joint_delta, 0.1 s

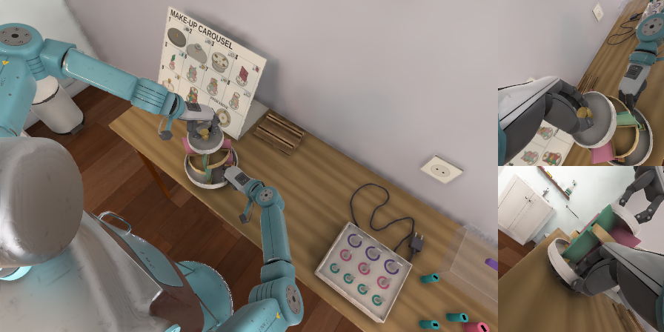R joints 40 13 -59 63 103 -38 -79, 456 66 45, 8 46 -88, 15 87 47, 1, tips 15 36 124, 23 52 125, 7 52 124. L joints 98 50 -108 119 53 -52 59, 468 156 227, 0 0 -100, -91 42 1, 22, tips 16 -28 124, 24 -64 125, 6 -67 125. Torso joints 389. Base. Camera 172 -249 923, 37 29 -88, 63 -78 1

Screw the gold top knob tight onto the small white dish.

R495492506481508496479499t500511497i499496499m499492496 L559501414436693667174496t500498499i500501499m500501500 T506 B500500500
